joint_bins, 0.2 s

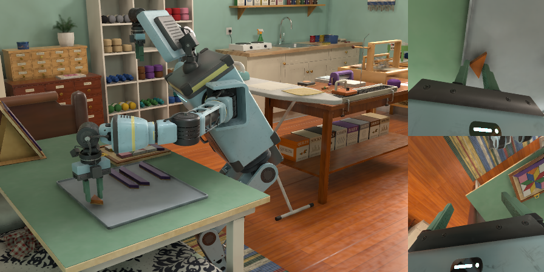R joints 52 128 17 108 140 -110 26, 293 -403 1196, 0 0 -100, 0 100 0, 110. L joints 119 54 -85 62 87 -92 117, 604 493 858, 0 0 -100, -94 -33 0, 30. Torso joints 337. Base. Camera 646 1889 1455, -28 -92 -28, -96 29 -1

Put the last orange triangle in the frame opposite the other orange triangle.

128 128 128 128 128 128 128 255 132 129 130 140 128 122 121 65 128 128 128 128
